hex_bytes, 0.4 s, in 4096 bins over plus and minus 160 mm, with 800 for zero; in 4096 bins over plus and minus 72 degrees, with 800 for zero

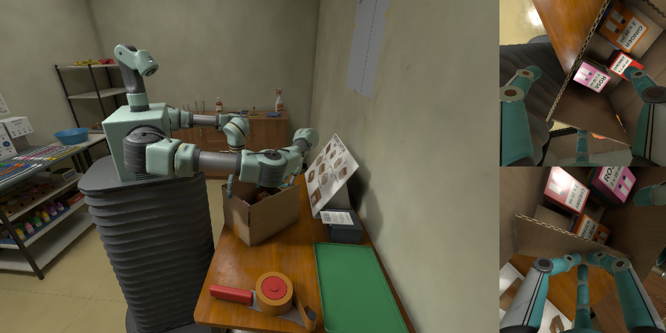R 116 510 860, -39 91 10, -47 -30 83, 10, tips 0 -12 145, 12 7 146, -12 7 147. L -60 480 808, -1 100 0, 100 1 8, 136, tips 0 75 147, 66 -38 146, -67 -40 146. Base. Camera 662, -1 44 90, 100 3 0

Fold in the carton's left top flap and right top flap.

7697BD8F286883B814E5D8007F580D80E7F78008008008008668B28648008008000E880080080080080080081081E806800800800
